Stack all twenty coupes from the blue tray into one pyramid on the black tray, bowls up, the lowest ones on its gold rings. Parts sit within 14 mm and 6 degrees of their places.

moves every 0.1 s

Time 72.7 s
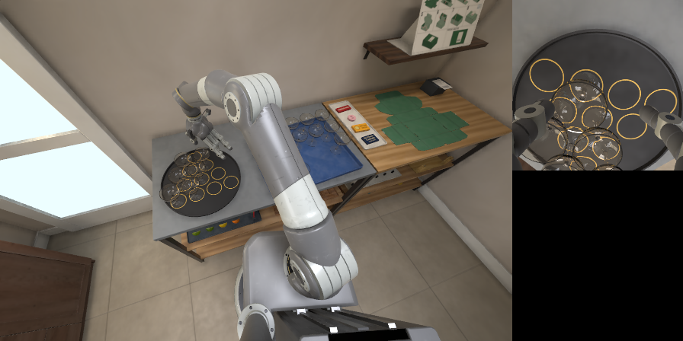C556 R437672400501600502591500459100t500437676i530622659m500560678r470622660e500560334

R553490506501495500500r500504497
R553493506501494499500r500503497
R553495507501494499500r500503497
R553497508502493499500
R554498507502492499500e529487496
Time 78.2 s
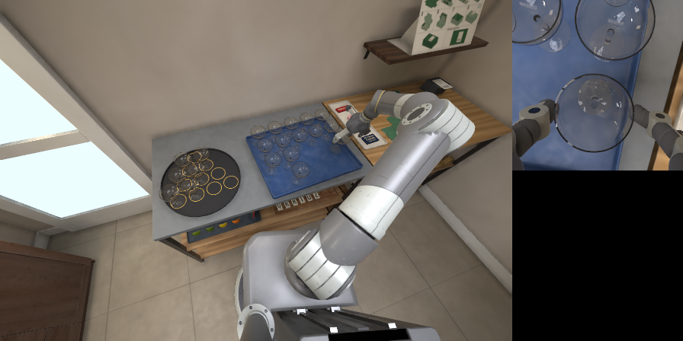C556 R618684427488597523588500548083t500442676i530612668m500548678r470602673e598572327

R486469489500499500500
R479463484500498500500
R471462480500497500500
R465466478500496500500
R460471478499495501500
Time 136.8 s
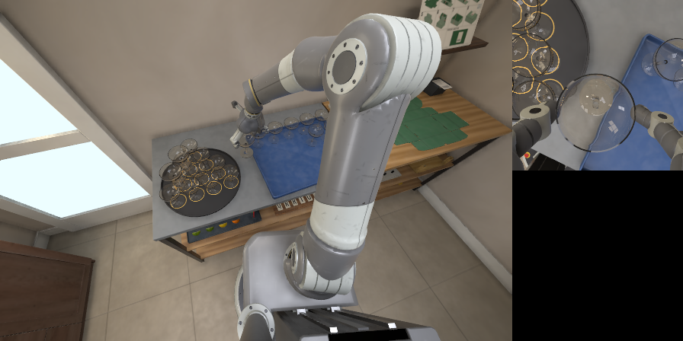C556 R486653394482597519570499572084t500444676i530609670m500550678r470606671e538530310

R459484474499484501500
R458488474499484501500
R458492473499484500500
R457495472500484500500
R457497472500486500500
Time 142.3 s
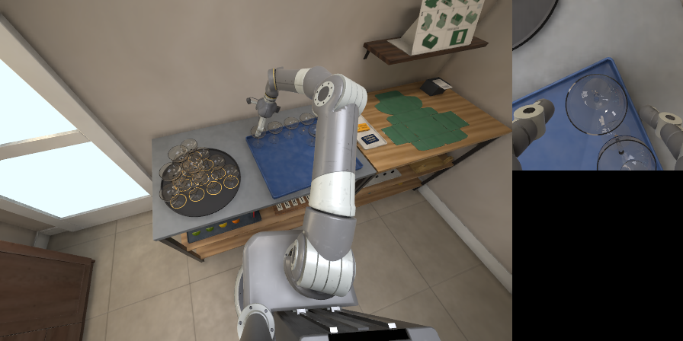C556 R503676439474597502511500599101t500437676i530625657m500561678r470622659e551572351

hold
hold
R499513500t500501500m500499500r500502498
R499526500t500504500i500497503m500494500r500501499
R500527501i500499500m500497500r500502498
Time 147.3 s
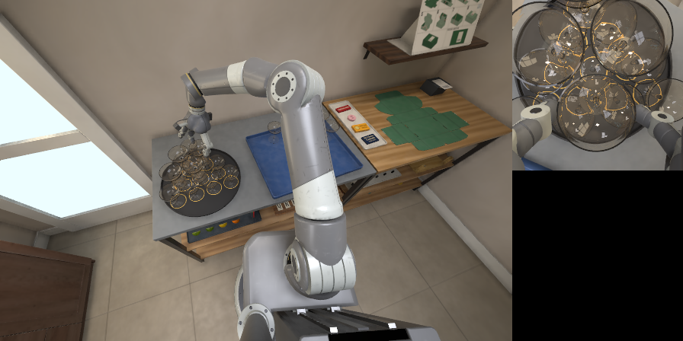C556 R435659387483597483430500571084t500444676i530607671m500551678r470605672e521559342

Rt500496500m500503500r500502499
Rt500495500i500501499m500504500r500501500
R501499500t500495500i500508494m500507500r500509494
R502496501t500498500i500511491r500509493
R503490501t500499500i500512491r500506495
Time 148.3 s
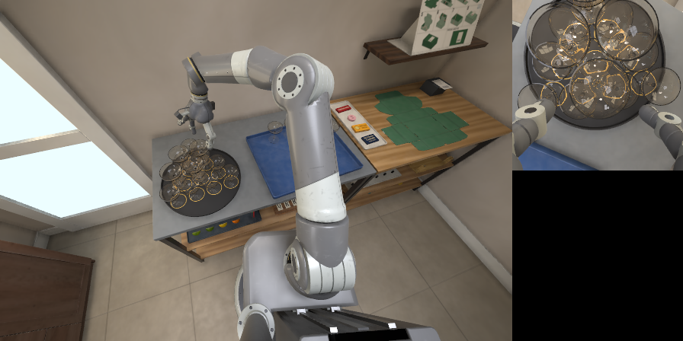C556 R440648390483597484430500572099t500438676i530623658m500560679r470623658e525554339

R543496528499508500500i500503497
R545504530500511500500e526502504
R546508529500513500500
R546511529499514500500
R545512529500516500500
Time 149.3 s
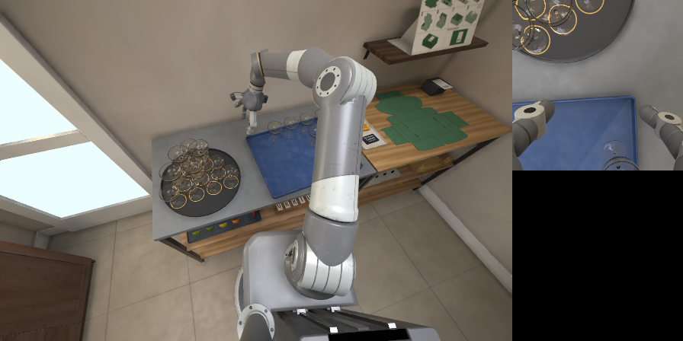C556 R490656424475597494478501597100t500437676i530622659m500560679r470624657e548559343

R543516528501516500500
R544517528500515500500e517517508
R543518528500514500500
R543520527501513500500
R540520525501510500500
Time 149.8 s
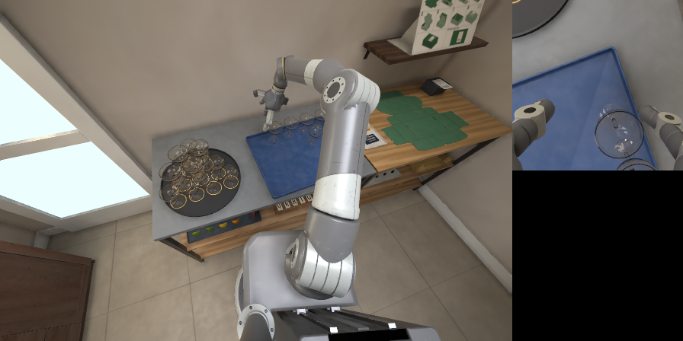C556 R513666439474597501505500600100t500437676i530622659m500560679r470624657e556568348

R534520521500507500500
R527520518500504500500
R518516512
R511510507
R505504503
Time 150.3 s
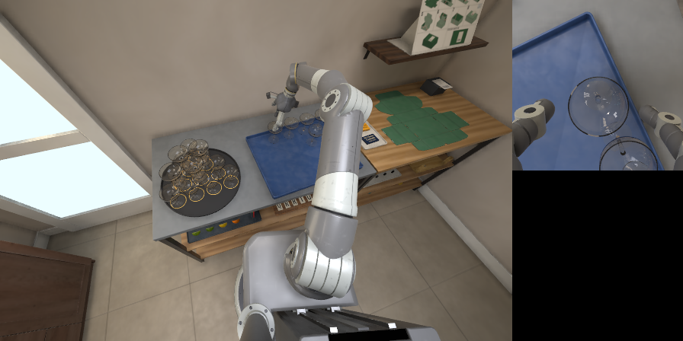C556 R526675448474596502512501599100t500437676i530622659m500560679r470624657e559579353

R501502501
hold
hold
R500513500t500501500i500503498
R500526500t500504500i500501499m500496500r500498502
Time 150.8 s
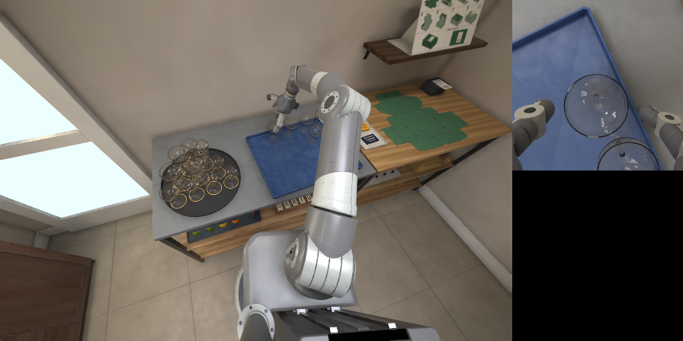C556 R527677449474597503512500599100t500437676i530623659m500560679r470624657e559581354

R499526500t500503500i500502498m500498500r500501500
R499517500t500511500m500490500
R500507500m500489500
Rt500508500m500489500
R501501500t500496500m500500499r500499501
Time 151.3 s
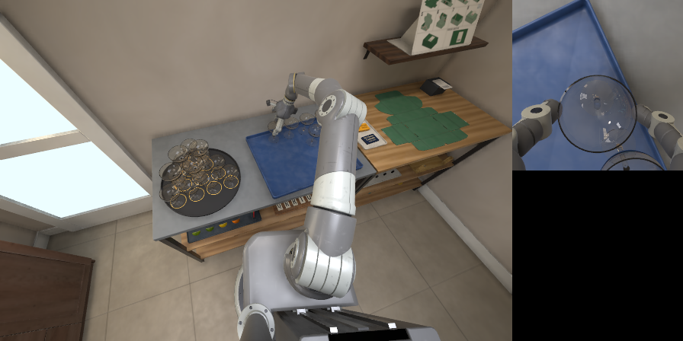C556 R527686449474597503512500599083t500445676i530625657m500552679r470625657e559585355

Rt500498500i500495504m500495499r500496504
Rt500499500i500493506r500493506
Rt500505500i500493506m500491500r500492507
Ri500492506r500492506
Rt500506500i500492506r500495504
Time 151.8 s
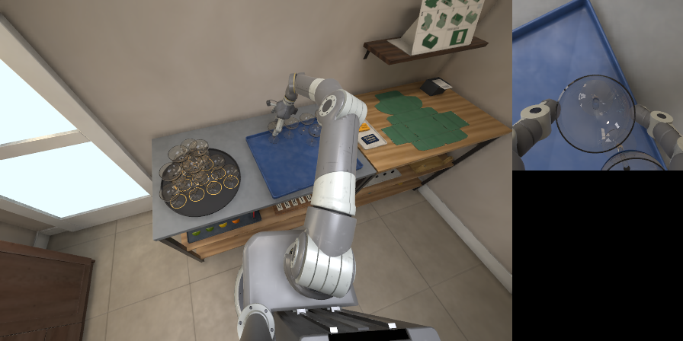C556 R527686449474597503512500599083t500444676i530615665m500550678r470614666e559585355

Ri500492506r500496503
R499499500i500492505r500496503
R499493499i500494504r500498501
R498486497i500496502m500492499
R494475493501501500500i500496502
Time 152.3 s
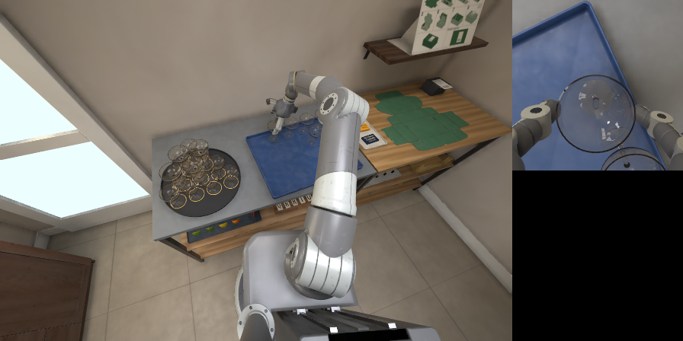C556 R526682447474597503512500599083t500444676i530605671m500550678r470610668e559583354

R489467488r500496502
R482463480500501500500i500496502r500495503e501466483
R476465472r500494503
R471470467499501500500i500497501r500495503
R468475464499502500500r500495503
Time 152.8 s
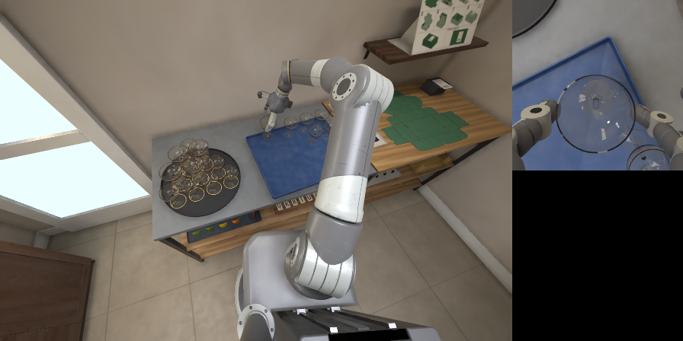C556 R514664434474597504515500599082t500444676i530600674m500550678r470603672e558563344

R466479462499502500500
R466482461499502500500
R465484461500502500500
R465486460500503500500
R465486460499503500500
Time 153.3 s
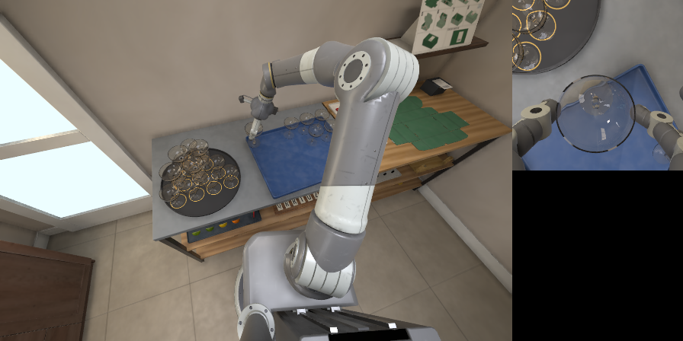C556 R496655412475597506520499598082t500444676i530600674m500550678r470601674e552545330

R465487461499502500500
R464488461499502501500e488481479
R464489460499502501500e488483479
R464490461499502500500e485484479
R463492461e484486479
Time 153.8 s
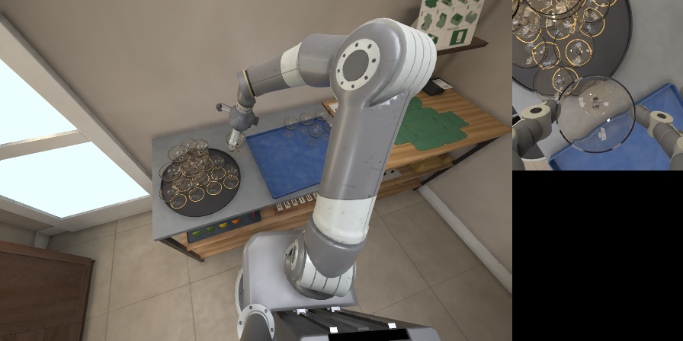C556 R476650390475597506524500597082t500444676i530600674m500550678r470601674e544534317

R462495462500501500500e484489482
R464499464500502500500
R468505470
R472510478
R481511487
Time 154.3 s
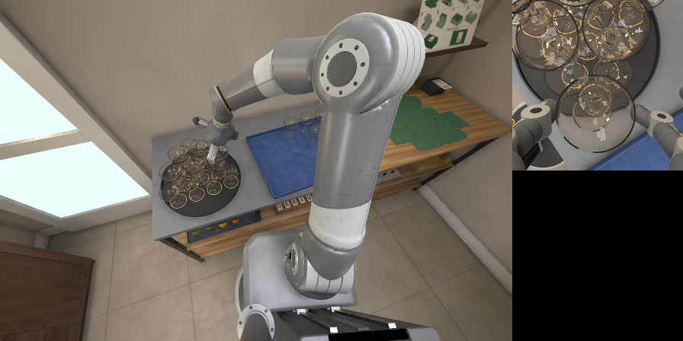C556 R458652374476597507526499597082t500444676i530600674m500550678r470601674e535531311

R489509493
R495504497
hold
hold
hold
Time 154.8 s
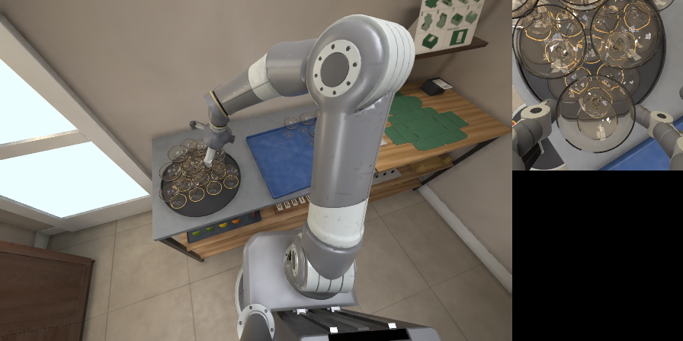C556 R456654373475597507526500597082t500444676i530600674m500550678r470601674e533531312

R498507501
R495514501
R495513501
R498506500t500504500m500494500
R500502499t500501500m500498500
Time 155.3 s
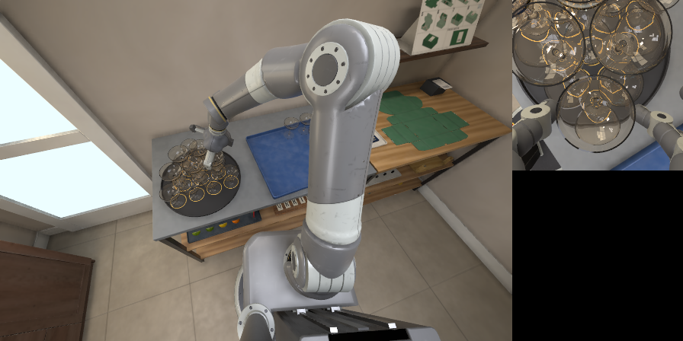C556 R455659373475597507526500597083t500444676i530600674m500550678r470601674e532533315

R501500500499500499500t500499500m500501500
Rt500498500m500502500
R500500500500500499500t500496500m500503500
Rt500495500m500504500
R500499499t500495500i500512493m500507500r500512493
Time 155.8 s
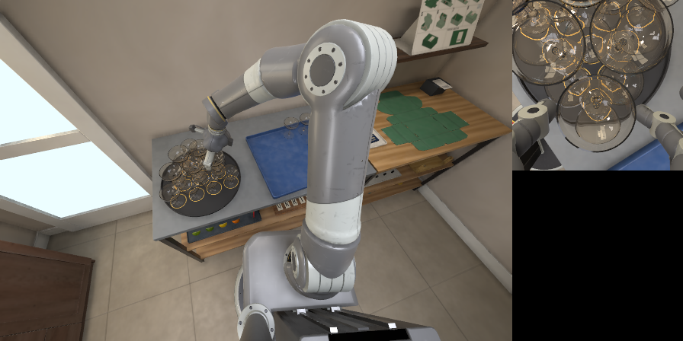C556 R455659373477597506526500597091t500440676i530600673m500554678r470601674e531534316

R501496499t500498500i500515491m500506500r500516490
R503490499i500515490r500518487
R503481498i500512492r500510492
R505475500t500499500i500509494m500503500r500508493
R514476506i500507494
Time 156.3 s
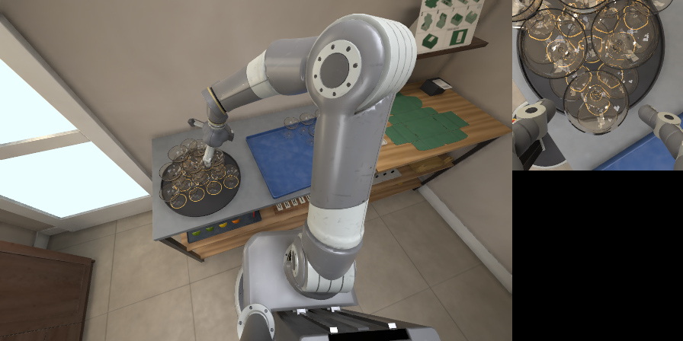C556 R456651373477597507526500597098t500439676i530621660m500559678r470621660e533531311

R526481513r500504497
R538487520500503500500i500502498
R545492523500507500500i500505496
R548498524499511500500
R548502524499513500500i500503497
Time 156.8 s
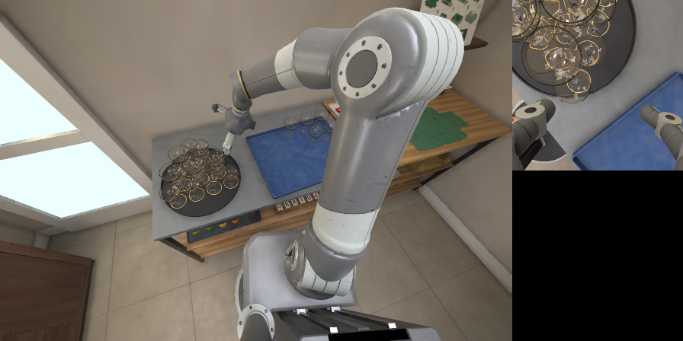C556 R479645384477597509538500593100t500438676i530624657m500561678r470625657e540528306

R549505524500514500500e514501501
R549506524500516500500e514502502
R549507524500517500500e511502503
R547507524501518500500e509502504
R546508522501518499500e509503505
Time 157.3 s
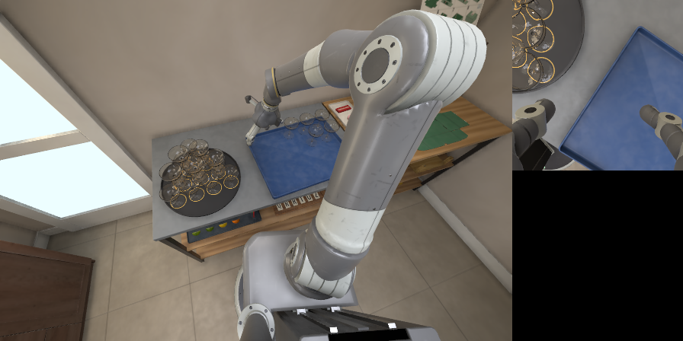C556 R505649398481597516565500576100t500438676i530625657m500561678r470625657e547529308

R545508521500518499500
R544507521500519500500
R543507522501519500500
R541508521501518500500
R541507520501518499500
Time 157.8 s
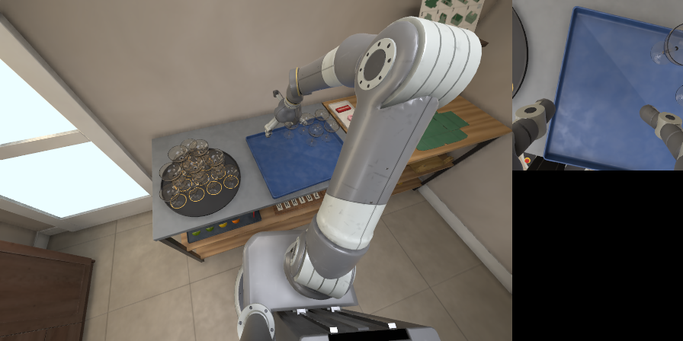C556 R527652409486597521585501552100t500438676i530625657m500561678r470625657e551532312

R541508520500519499500
R541507521500519500500
R541508521501518500500
R542508521501518499500
R543508521501519499500
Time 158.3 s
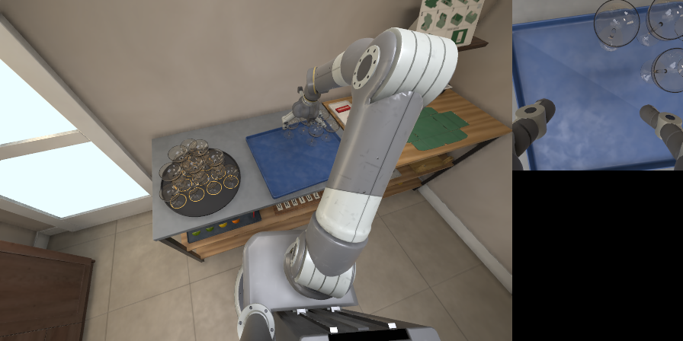C556 R552657422496597525599500515100t500438676i530625657m500561678r470625657e554538320

R543508522501519499500
R545509523500518500500e510517519
R546510523500518500500e512520520
R548511523501518499500
R546510524501516499500
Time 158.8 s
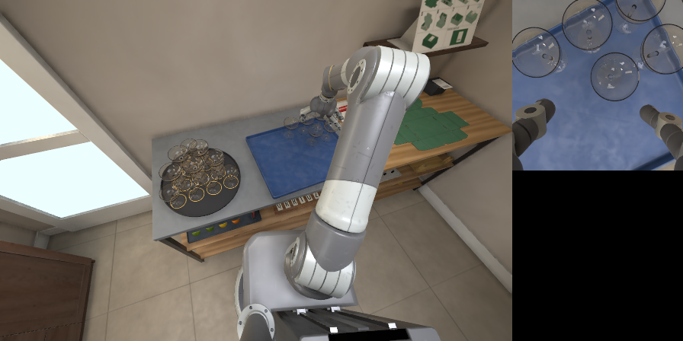C556 R578663435504597525598500481100t500438676i530625657m500561678r470625657e558548331

R545511524501514499500
R546513524501513499500
R546515523501512500500
R542516521501509500500
R535517517501505499500
